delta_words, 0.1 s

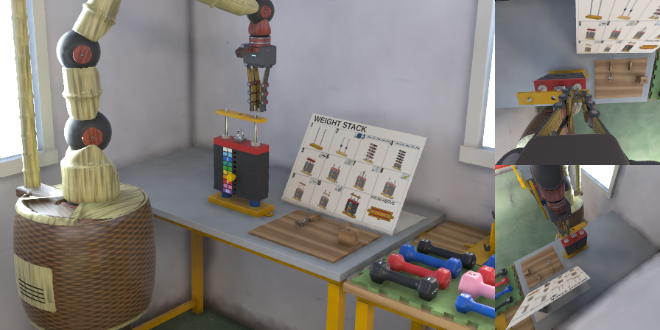R 40 504 2174, 0 100 0, 75 0 -66, 15. Base. Camera 1562, 0 30 95, 100 -1 0

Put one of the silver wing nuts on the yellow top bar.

R left 7 down 5 near 9 close 15 B500500500
